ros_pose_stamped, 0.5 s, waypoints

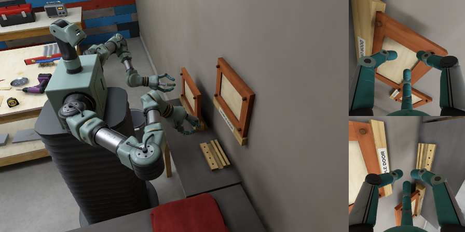R 500 -180 1089, 71 5 -70, -66 38 -64, 19, tips 0 -18 147, 15 9 147, -15 9 146. L 450 342 973, 97 -2 -22, 14 83 53, 44, tips 0 30 146, 26 -15 146, -26 -15 147. Base. Camera 366 -965 1841, 5 76 -65, 99 -11 -5
right_pose: {position: {x: 0.5002, y: -0.1798, z: 1.0888}, orientation: {x: -0.520, y: 0.763, z: -0.194, w: 0.332}}
right_gripper: {position: 0.0191}
right_thumb: {thumb_x: 0.0000, thumb_y: -0.0178, thumb_z: 0.1467}
right_index: {index_x: 0.0149, index_y: 0.0086, index_z: 0.1466}
right_middle: {middle_x: -0.0153, middle_y: 0.0089, middle_z: 0.1464}
left_pose: {position: {x: 0.4504, y: 0.3417, z: 0.9729}, orientation: {x: 0.230, y: 0.747, z: 0.173, w: 0.599}}
left_gripper: {position: 0.0437}
left_thumb: {thumb_x: 0.0000, thumb_y: 0.0300, thumb_z: 0.1463}
left_index: {index_x: 0.0259, index_y: -0.0151, index_z: 0.1463}
left_middle: {middle_x: -0.0258, middle_y: -0.0145, middle_z: 0.1466}
base: {forward: 0.0000, left: 0.0000, turn_left: 0.000}

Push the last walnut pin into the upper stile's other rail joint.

right_pose: {position: {x: 0.5000, y: -0.1804, z: 1.0888}, orientation: {x: -0.522, y: 0.760, z: -0.190, w: 0.337}}
right_gripper: {position: 0.0193}
right_thumb: {thumb_x: 0.0000, thumb_y: -0.0179, thumb_z: 0.1467}
right_index: {index_x: 0.0144, index_y: 0.0082, index_z: 0.1466}
right_middle: {middle_x: -0.0153, middle_y: 0.0090, middle_z: 0.1463}
left_pose: {position: {x: 0.4177, y: 0.3513, z: 0.9103}, orientation: {x: 0.200, y: 0.824, z: 0.168, w: 0.503}}
left_gripper: {position: 0.0441}
left_thumb: {thumb_x: 0.0000, thumb_y: 0.0301, thumb_z: 0.1463}
left_index: {index_x: 0.0260, index_y: -0.0155, index_z: 0.1463}
left_middle: {middle_x: -0.0262, middle_y: -0.0150, middle_z: 0.1460}
base: {forward: 0.0002, left: -0.0005, turn_left: -0.001}
